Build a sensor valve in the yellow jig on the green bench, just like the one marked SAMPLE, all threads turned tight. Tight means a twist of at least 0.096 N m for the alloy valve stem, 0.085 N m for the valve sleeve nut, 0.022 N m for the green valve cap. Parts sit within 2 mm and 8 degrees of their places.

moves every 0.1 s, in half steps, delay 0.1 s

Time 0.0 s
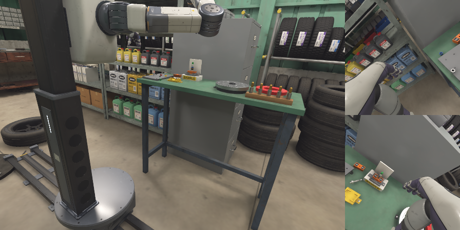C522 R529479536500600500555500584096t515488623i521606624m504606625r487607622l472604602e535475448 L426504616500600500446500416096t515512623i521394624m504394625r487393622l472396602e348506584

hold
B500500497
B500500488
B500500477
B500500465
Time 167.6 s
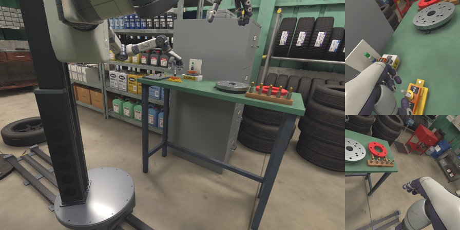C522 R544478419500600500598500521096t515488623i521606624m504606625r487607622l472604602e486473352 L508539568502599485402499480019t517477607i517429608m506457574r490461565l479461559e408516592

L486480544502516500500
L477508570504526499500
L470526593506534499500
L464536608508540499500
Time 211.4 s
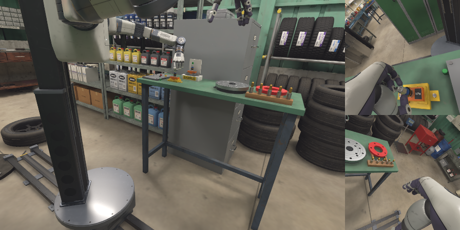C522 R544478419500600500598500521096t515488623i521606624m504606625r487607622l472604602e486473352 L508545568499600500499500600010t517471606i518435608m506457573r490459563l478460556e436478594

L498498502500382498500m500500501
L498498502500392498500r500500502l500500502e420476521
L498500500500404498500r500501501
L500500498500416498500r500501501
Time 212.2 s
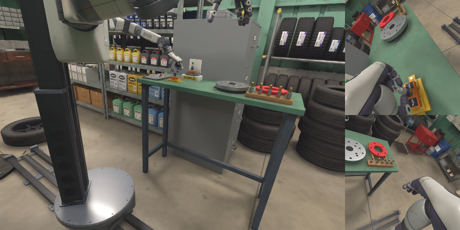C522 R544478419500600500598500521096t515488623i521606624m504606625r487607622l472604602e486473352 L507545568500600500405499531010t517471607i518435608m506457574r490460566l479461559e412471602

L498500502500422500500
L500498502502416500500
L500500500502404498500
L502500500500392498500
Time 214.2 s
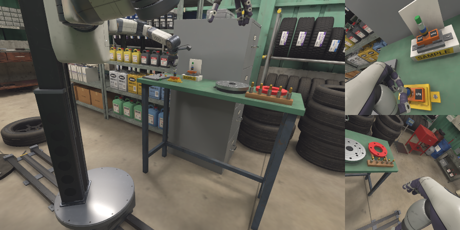C522 R544478419500600500598500521096t515488623i521606624m504606625r487607622l472604602e487474352 L506545568500600500493500400003t517467607i518441608m506457574r490460566l479461559e441475591

L500502500500516500500t501499498i500502498m500499499r500500499l500500499
L500502500500536500500t501496497i501504497m500500497r500500497l500500497
L502500502500570500500t501495497e447490527
L500500502500600500500t500494498i501506498m500500497r500500497
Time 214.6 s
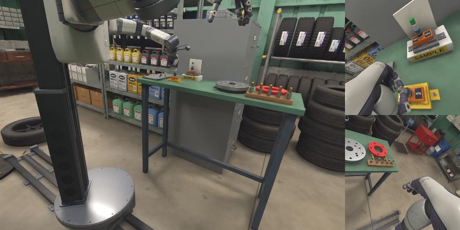C522 R544478419500600500598500521096t515488623i521606624m504606625r487607622l472604602e487473352 L507545568500600500472500404002t518467605i519441607m506457572r490460564l479460557e437475594

L500500502500620500500m500500497r500500497l501499498
L500500502500626500500i501507497m500500497l501499498e388496539
L502500502500620500500m500500497r500500497l501499498
L502500500500608500500m500500497r500500497l500500498e424492518
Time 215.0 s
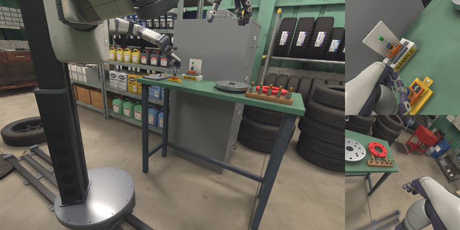C522 R544477419500600500598500522096t515488623i521606624m504606625r487607622l472604602e486473352 L507545568499600500417500444002t518467606i518442608m507457568r490460561l479460555e422474599

L502500500498596498500
L502500500498586498500m500500497r500499497l500500498
L502500500498578498500
L502500500500574500500e498490498
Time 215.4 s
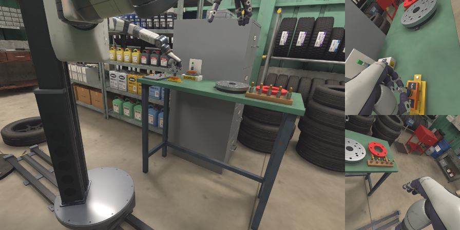C522 R544478419500600500598500522096t515488623i521606624m504606625r487607622l472604602e486473352 L507545568500600500400500502002t518467606i518442608m507457565r490460558l479460553e411473602

L502502500500572500500m500499498r499499499l500499499
L502500500500572500500
L502500500500572500500e522506497
L500500500500580500500m500499500r500498499
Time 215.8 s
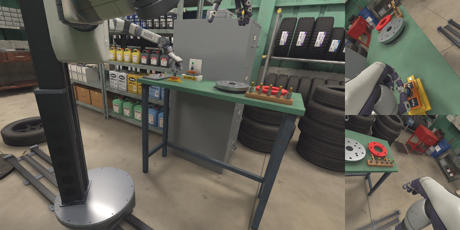C522 R544478419500600500598500521096t515488623i521606624m504606625r487607622l472604602e486473352 L507545568499600500414499552003t518467606i518442608m507456563r490459557l478459552e413473601

L500500498500590500500
L501500496498600498500e564516483
L501500496498612500500
L501500496500620500500
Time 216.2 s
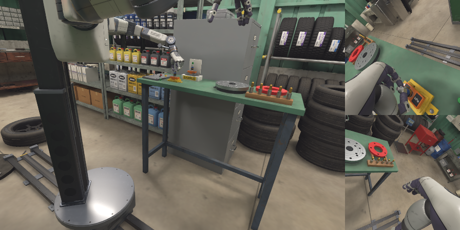C522 R544478419500600500598500521096t515488623i521606624m504606625r487607622l472604602e486473352 L508545568500600500453500588003t518466606i518442608m507455563r490457556l478458551e420475600

L499500496500624500500e607508458
L497500496500626500500
L498500498500628500500
L498500498500628500500e593498441
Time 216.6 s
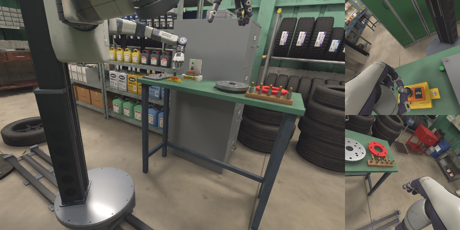C522 R544478419500600500598500521096t515488623i521606624m504606625r487607622l472604602e486473352 L507545567501600500540500591003t518466606i518442608m507455563r490457556l478458551e443478590

L498500498502628500500
L498498500502620500500
L498498500502582502500
L498498502502538502500
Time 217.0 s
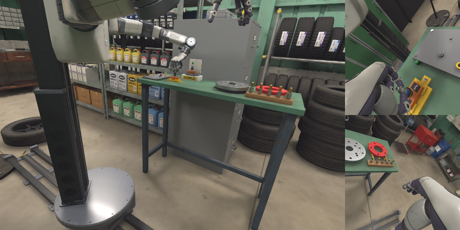C522 R544478419500600500598500521096t515488623i521606624m504606625r487607622l472604602e486473352 L507545567501600499589500545003t518466606i519442608m507455563r490457556l478458551e453477582

hold
hold
L500500500
hold
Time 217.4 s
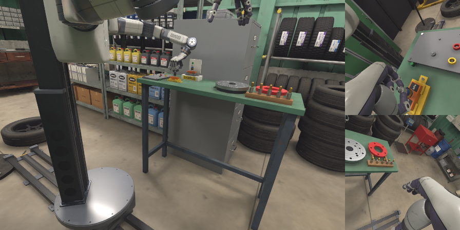C522 R544478419500600500598500521096t515488623i521606624m504606625r487607622l472604602e486473352 L507545567500600500593500537003t518466606i519442608m507455563r490457556l478458551e455477581

Lt500498499i501504498
Lt501500500i500501500
L500500500500494500500t500502500i500498500
L500500500500486500500t500505502i500496500
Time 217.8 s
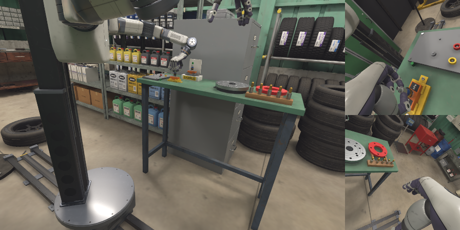C522 R544478419500600500598500521096t515488623i521606624m504606625r487607622l472604602e486473352 L507545567500600500593500537004t518467607i519441608m507455563r490457556l478458551e455477581

L500500502500458500500t499505500i499495499e486498514
L500500502500422500500i499495500m500500501r500500501l500500501
L503500504500390500500t499500499i499497500m500501505r500503503
L502502502500378500500m500500506r500502506l501502505e424502554
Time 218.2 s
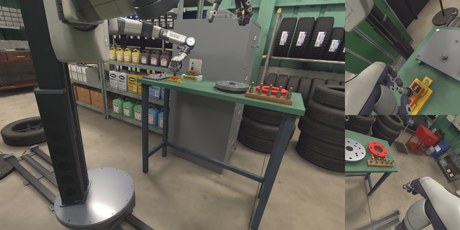C522 R544478419500600500598500521096t515488623i521606624m504606625r487607622l472604602e486473352 L507545567500600500575500566012t518472607i518436608m507455563r490457557l478458552e453477583

L500500502500374498500m500500506r500501504l500501504
L500498502500374498500m500500506r500500503
Re500500502 L500498502500374498500m500501505r500500502l500500502e390492553
L500500502498374498500
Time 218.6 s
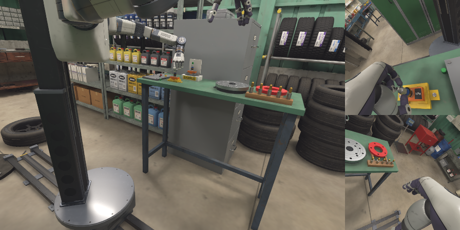C522 R544478419500600500598500522096t515488623i521606624m504606625r487607622l472604602e486473352 L508545567500600501503499600011t517471606i517435608m507456571r490459562l478460556e437477593

L500500502498380498500r500500502l500500502
Re500502500 L498500502500392498500r500500502e416478523
L498498500500404498500r500500502l500500501
L498498500500414498500r500500502e455470508
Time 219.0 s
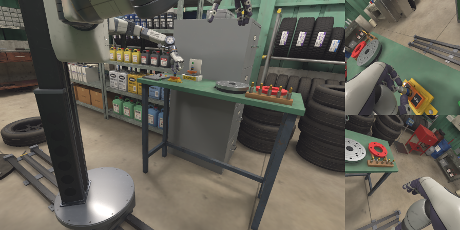C522 R544478419500600500598500521096t515488623i521606624m504606625r487607622l472604602e486473352 L507546568499600501434499575010t517471606i517435608m507456574r490459564l478460558e419475600

L500500500500424498500m500500501
L500500500500428500500l501501501e480488503
L498500498498428500500e480512505
L498500500500426500500
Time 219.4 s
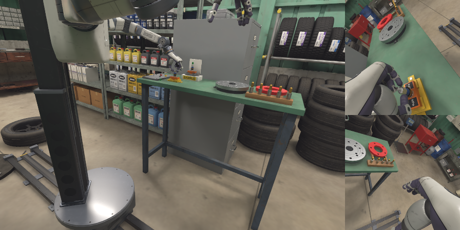C522 R544478419500600500598500521096t515488623i521606624m504606625r487607622l472604602e486473352 L507545568499600500404499529010t517471606i517435608m507456574r490459566l479461559e411471602

L498500502500424500500
L500500502500420500500
L502500500500408498500
L502500500502396498500
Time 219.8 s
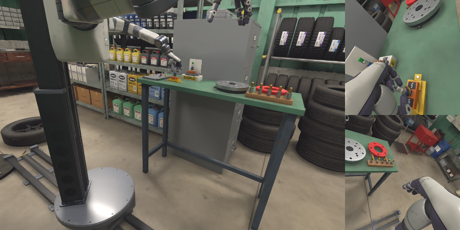C522 R544478419500600500598500521096t515488623i521606624m504606625r487607622l472604602e486473352 L507546568499600499403499477010t517471606i517435608m507456574r490459566l479461559e413473601

L500498500502384500500e584500479
L500498500500378500500
L500498500500376500500e608496462
L498500498500374502500
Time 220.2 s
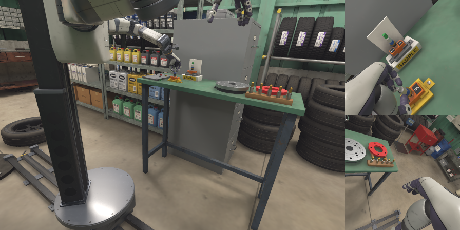C522 R544478419500600500598500521096t515488623i521606624m504606625r487607622l472604602e487473352 L507545568501600499446500416010t517471606i517435608m507456574r490459566l479461559e429474597

L498500498502406502500
L497502496503450504500
hold
L498500500
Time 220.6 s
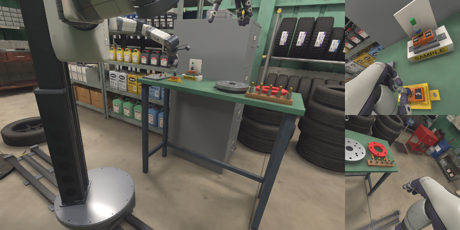C522 R544478419500600500598500522096t515488623i521606624m504606625r487607622l472604602e486473352 L506545567500600500485500401010t517471606i517435608m507456574r490459566l479461559e440474592

hold
hold
L502500500500484500500t500498500i500503500e509496495
L502500500500472500500t501495500i501505500
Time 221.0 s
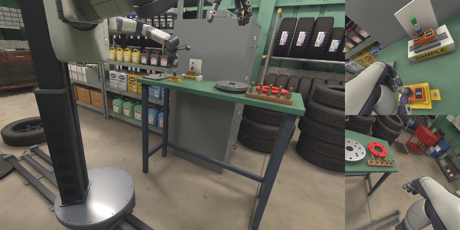C522 R544478419500600500598500521096t515488623i521606624m504606625r487607622l472604602e486473352 L506545568500600500486500401010t517471606i517435608m507456574r490459566l479461559e440474592

L502502500500474500500i501505500
Lt500497500i501505500
Lt500498500i501505500
L498500500500502500500t500502499i500501499
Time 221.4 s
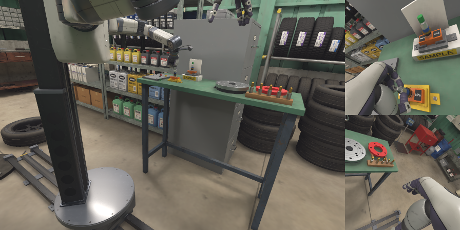C522 R544478419500600500598500521096t515488623i521606624m504606625r487607622l472604602e486473352 L507545568500600500499500400003t518467607i518440608m507456574r490459566l479461559e443475590

L500502500500516500500t500499498i500502498m500500498r500500499l500500499
L500502502500534500500t500496497i500504497m500500497r500500497l500500497
L502500502498566500500l501500497e451488527
L500500502498594500500t500495498i501506498m500500497r500500497
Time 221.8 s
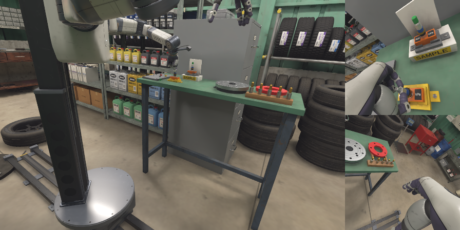C522 R544478419500600500598500522096t515488623i521606624m504606625r487607622l472604602e486473352 L507546568500600500479500402003t518467605i518441607m507456572r490459563l479461557e439474593

L500500502500612500500t500495498m500500497r500500497l501499498
L500500502500616498500m500500497l500500498e396498540
L502500502500618498500i501507497m500500497r500500497l500500498
L502500502500614498500m500500497r500500497l500500498
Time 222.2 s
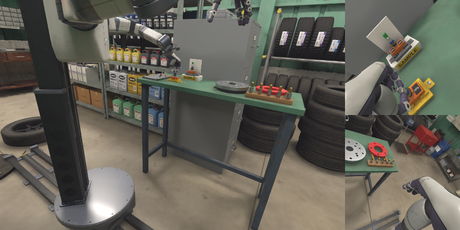C522 R544478419500600500598500522096t515488623i521606624m504606625r487607622l472604602e486473352 L507546568500600500424500435003t518467606i518442608m507456569r490460561l479460555e426473598

L502500500500606498500e429498515
L500500500498592500500m500500497r500499497l500499498
L502500502498584500500
Re498500500 L502502502498578500500e490490501
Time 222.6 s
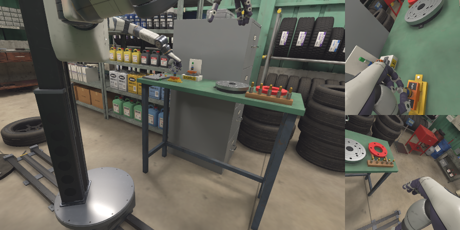C522 R544478419500600500598500522096t515488623i521606624m504606625r487607622l472604602e486473352 L507546568499600500400499502003t518467606i518442608m507456565r490459557l479460552e411472602

L502500502498574498500m500499498r499499499l500499499
L502500502500572500500e510506499
L502500502500572500500
L502502500500576500500r500499499
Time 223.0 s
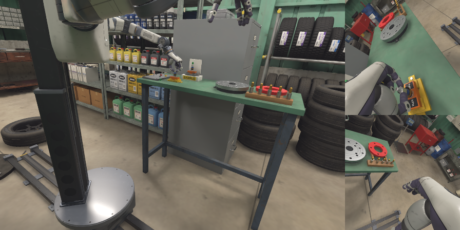C522 R544478419500600500598500521096t515488623i521606624m504606625r487607622l472604602e486473352 L507546568500600501409499542003t518467606i518442608m507455563r490458556l478459551e411472602

L502500498498580500500
L501500496498592500500
L502500498498606500500
L502500498500616498500
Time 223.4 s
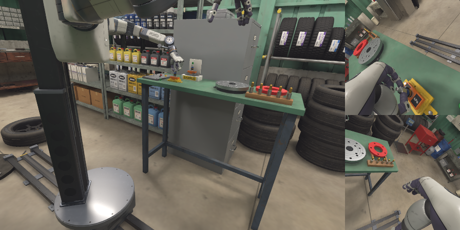C522 R544478419500600500598500521096t515488623i521606624m504606625r487607622l472604602e486473352 L508546568500600500452500588003t518467606i518442608m507455563r490457556l478459551e422477600

L499500496500618498500e600508465
L499500496500618500500
L500500498502618500500
L500500498502618500500e594502445
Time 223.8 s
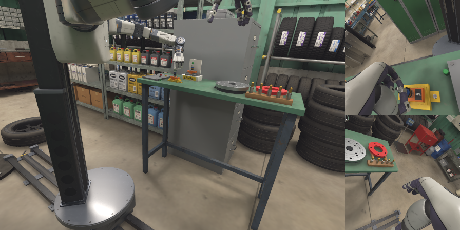C522 R544478419500600500598500521096t515488623i521606624m504606625r487607622l472604602e486473352 L508546567501600499517501598003t518467606i518442608m507455563r490457556l478459551e435478594

L498500500502618500500
L498500500502616502500
L498500500502612502500e560490452
L500500500504580501500
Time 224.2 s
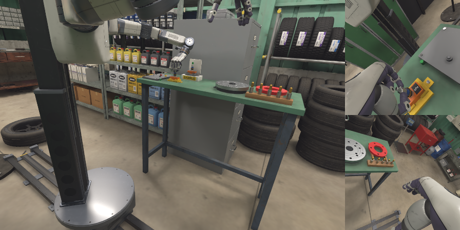C522 R544478419500600500598500521096t515488623i521606624m504606625r487607622l472604602e486473352 L507546567500600498585501553003t518467606i518442608m507455563r490457556l478459551e453479583

L500498502504540499500
hold
L500500502
hold
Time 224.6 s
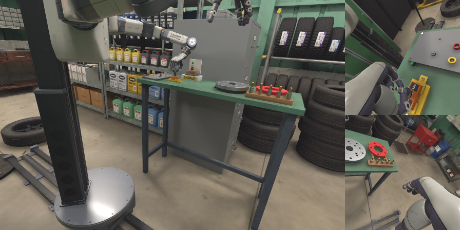C522 R544478419500600500598500521096t515488623i521606624m504606625r487607622l472604602e486472351 L507546567500600500593500537003t518467606i518442608m507455563r490457556l478459551e455477581

hold
Li501506497
L500498498500498500500t500498499i501503499
L502500500500490500500t500501500i500499500
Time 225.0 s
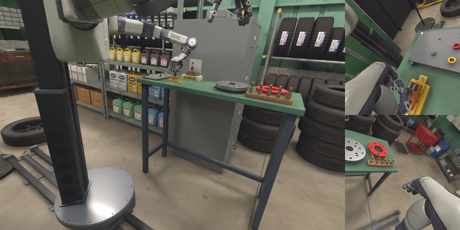C522 R544478419500600500598500521096t515488623i521606624m504606625r487607622l472604602e486472351 L507546567500600500593500537003t518467606i518442608m507455563r490457556l478459551e455477581

L502500500500476500500t500503500i500497500
L502500502500440500500t500505500i499495500
L502500502500404500500t500506501i499494500m500501504r500502502l500501502e454504536
Re502508502 L503500504500380500500t499502500m500500506r500502506l501502505
